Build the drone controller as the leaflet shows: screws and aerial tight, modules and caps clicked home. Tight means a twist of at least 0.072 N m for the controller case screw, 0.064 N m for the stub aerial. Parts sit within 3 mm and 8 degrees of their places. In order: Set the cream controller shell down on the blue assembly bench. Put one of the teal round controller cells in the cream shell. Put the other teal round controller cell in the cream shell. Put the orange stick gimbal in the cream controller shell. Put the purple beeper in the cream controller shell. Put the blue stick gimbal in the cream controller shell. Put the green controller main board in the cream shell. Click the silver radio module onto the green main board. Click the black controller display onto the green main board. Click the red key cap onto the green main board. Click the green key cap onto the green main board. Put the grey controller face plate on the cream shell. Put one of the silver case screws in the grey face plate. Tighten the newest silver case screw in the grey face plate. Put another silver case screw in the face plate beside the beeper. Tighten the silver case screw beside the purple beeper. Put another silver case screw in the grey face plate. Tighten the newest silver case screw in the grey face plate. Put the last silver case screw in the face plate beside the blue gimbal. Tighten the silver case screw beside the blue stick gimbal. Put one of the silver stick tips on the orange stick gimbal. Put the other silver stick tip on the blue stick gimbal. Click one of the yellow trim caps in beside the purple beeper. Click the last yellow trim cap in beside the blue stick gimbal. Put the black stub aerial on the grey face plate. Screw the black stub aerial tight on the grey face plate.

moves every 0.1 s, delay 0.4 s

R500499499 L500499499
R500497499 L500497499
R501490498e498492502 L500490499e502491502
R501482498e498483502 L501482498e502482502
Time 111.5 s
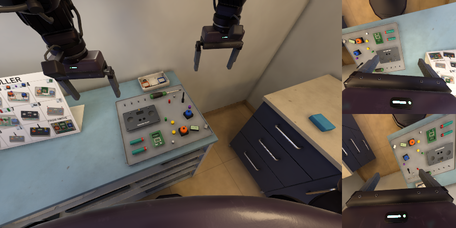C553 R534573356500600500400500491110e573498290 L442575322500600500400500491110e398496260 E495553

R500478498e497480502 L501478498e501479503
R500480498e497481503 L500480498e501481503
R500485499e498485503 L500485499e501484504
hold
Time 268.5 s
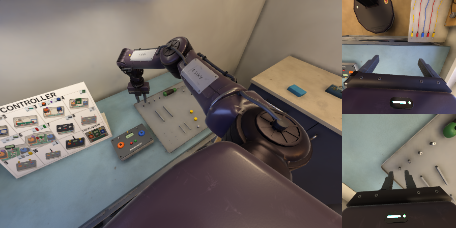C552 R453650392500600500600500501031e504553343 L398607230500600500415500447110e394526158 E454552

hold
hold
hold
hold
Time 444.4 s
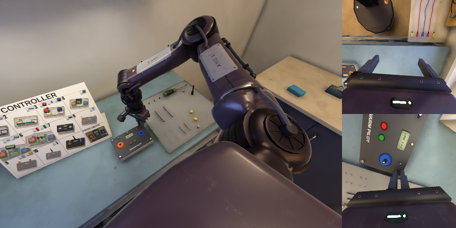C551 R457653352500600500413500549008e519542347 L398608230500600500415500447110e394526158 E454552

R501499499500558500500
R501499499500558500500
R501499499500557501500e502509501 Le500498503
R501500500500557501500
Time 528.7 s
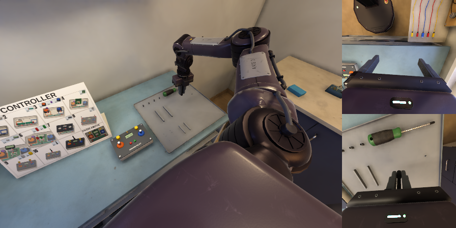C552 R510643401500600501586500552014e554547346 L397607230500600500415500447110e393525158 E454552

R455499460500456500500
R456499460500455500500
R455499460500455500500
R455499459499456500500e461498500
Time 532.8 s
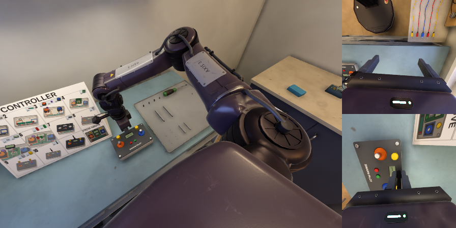C551 R440649341500600500449500586014e507547345 L398607231500600500415500447110e394525159 E454552

R502501499500556500500e499507500
R502501499499556500500e497502500
R502501499499555500500e499499499
R502501498499555500500 Le498497503
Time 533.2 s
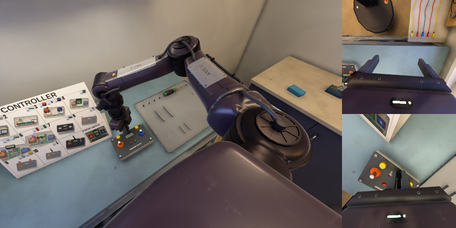C551 R440650341500600500530500595014e509552345 L398607230500600500415500447110e394525158 E454552

R501501498499556500500e499501499
R501501498499555500500e498500499
R501501498499555500500e499499499
R501501498500555500500e498501499
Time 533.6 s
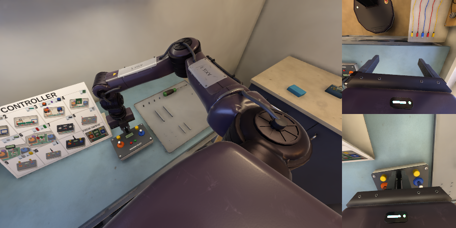C551 R440650341500600500591500541014e509554345 L398608230500600500415500447110e394526158 E454552

R500501498500555500500e497502499
R500501498499555501500e499502499 Le499498502
R500501498499555501500e497500500
R500501498500555500500e496502499
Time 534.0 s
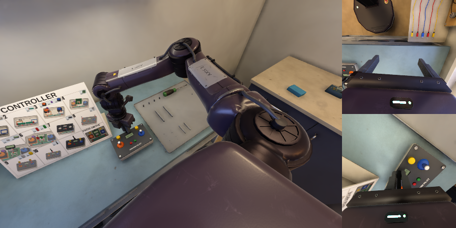C551 R440650341500600500591500459014e509553345 L398607230500600500415500447110e394526158 E454552

R500501498500555501500e498503500
R499501499499555501500e498501500
R499501499500555501500e498500499
R499501499500555501500e497502500
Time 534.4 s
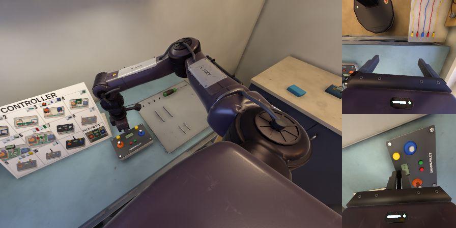C551 R440650341500600500529500404014e509553345 L398607231500600500415500447110e394526158 E454552

R499501500499551501500
R500501500500531501500
R500501500500511500500
hold
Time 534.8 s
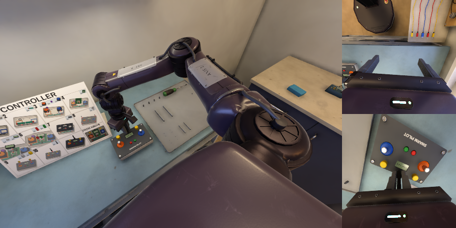C551 R440649341500600500458500409014e509553346 L398607231500600500415500447110e394526158 E454552

hold
R500501500500499501510
R500501500500499501506
hold
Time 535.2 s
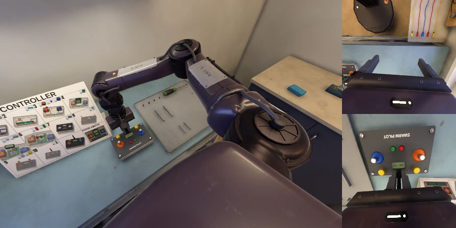C551 R440649341500600500419500441014e509554346 L398607231500600500415500447110e394526158 E454552

hold
hold
R501499500500500500500
R502498499500496500500
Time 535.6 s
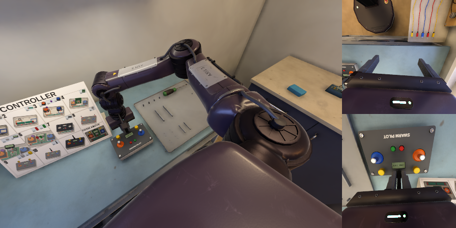C551 R440649341500600500420500441014e509555346 L398607231500600500415500447110e394526158 E454552

R501498499500477500500
R501499500500456500500e494490498
R501499500500447501500
R501498500500446501500
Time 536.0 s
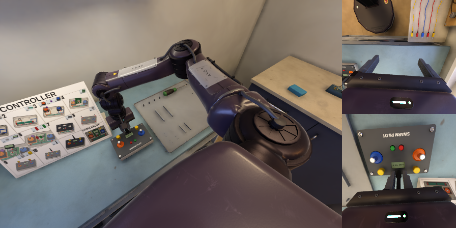C551 R440649340500600500420500440020e510555345 L398607230500600500415500447110e394526158 E454552

R502499500500445500500e494487498
R501499499500445500500
R501498500500446500500
R501498500500446500500e492487496
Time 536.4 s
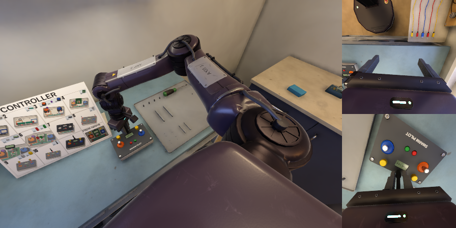C551 R440650340499600500473499404020e509552345 L398607230500600500415500447110e394526158 E454552

R501499500500445501500
R501499500501445501500
R501499500501446500500
R502499499500446500500e496497498
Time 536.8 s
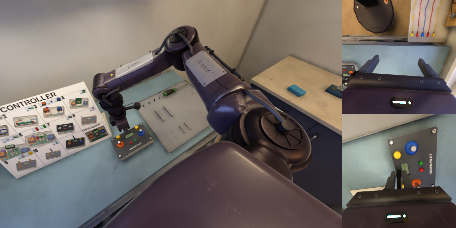C551 R440649340500600499554499416020e507546344 L398607230500600500415500447110e394526158 E454552

R501499500500445501500e499502500
R502500500500445500500e499503500
R501500500500446500500
R501500500500446500500e497502499
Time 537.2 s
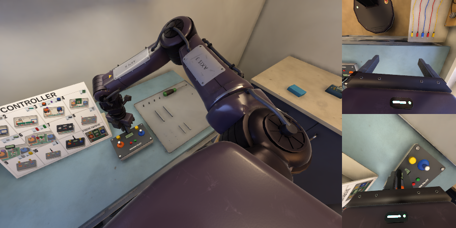C551 R440649340500600500597500474020e504541343 L398607230500600500415500447110e394526158 E454552

R501499500500445501500e501503501
R502500499500446501500e500500500
R502499500500446500500e497502499
R501499500500445500500e499502500
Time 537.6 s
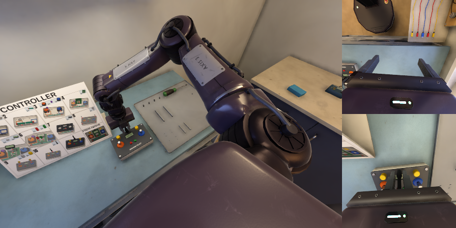C551 R440649341500600500578500563020e504540342 L398607230500600500415500447110e394526158 E454552

R501500500500445501500e497503499
R501500500500446500500e497502499
R502500500500446500500
R501500499500449501481e499502500
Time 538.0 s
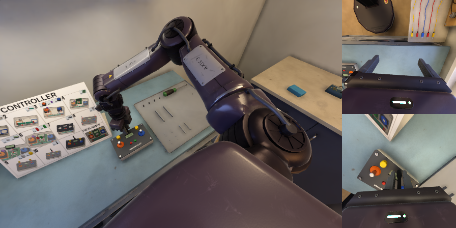C551 R440649341500600500505500600020e504541343 L398607230500600500415500447110e394526158 E454552

R501499499500469501500
R502499500500490500500
hold
R501499500500504500500
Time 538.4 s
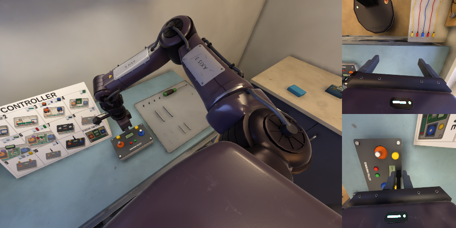C551 R440650341500600500429500571020e504540343 L398607230500600500415500447110e394526158 E454552

R501499500500524500500
R501499500500545500500
R501499500500554500500
R502499500500556500500
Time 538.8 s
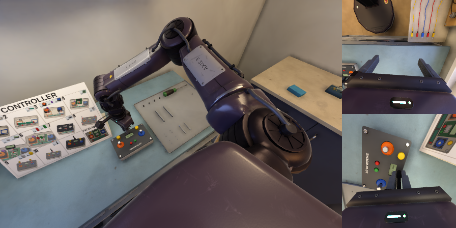C551 R440650340500600499418500557014e505541343 L398608230500600500415500447110e394526158 E454552

R502499500500557500500
R501499499500556500500
R501499499499556500500
R501499499499556500500
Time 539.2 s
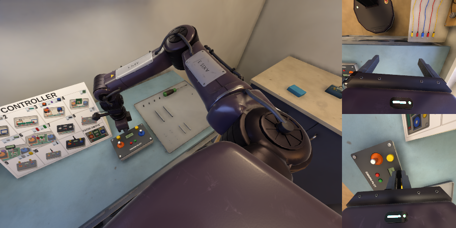C551 R440650340499600500472500596014e507546344 L398608230500600500415500447110e394526158 E454552

R502499499499556500500e500506500
R501499499499556500500e498500499
R501499499499556500500e497499499
R501499499499556500500e498500499
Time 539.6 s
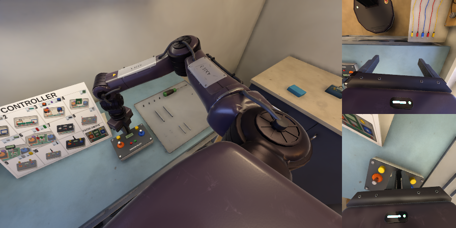C552 R440650341499600500555500583014e509552345 L398608230500600500415500447110e394526158 E454552

R501499499499556500500e496502500
R500499499499556500500e498502499
R500499499499556500500e497501499
R500499499499556500500e497501499
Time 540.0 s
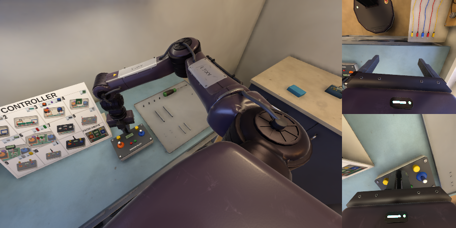C551 R440650341500600500599500512014e509553345 L398608230500600500415500447110e394526158 E454552

R500500499499556500500e498502499
R500500499499557501500e499501500
R500500499500557501500e498502500
R500500500500556500500e498502499
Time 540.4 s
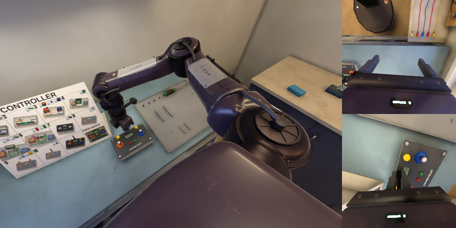C551 R440650341500600500574500433014e509553345 L398607230500600500415500447110e394526158 E454552

R500500500499556501500e499501500
R500500500500552501500e498501500
R500500500500532500500
R500499500500511501500
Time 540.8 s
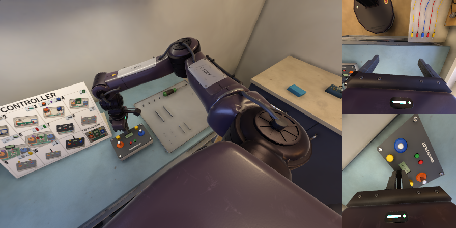C551 R440650341500600500496500400014e509553345 L398607230500600500415500447110e394526158 E454552

hold
hold
R500499500500500501510
R500499501500500501506
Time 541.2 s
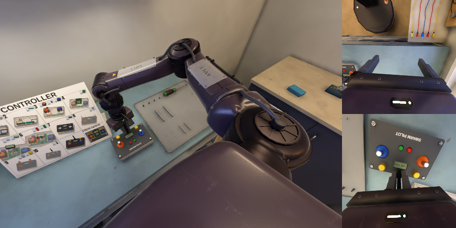C551 R440650341500600500440500420014e509554345 L398607231500600500415500447110e394526158 E454552

hold
hold
R501500500
R502500499
R502499499500496500500
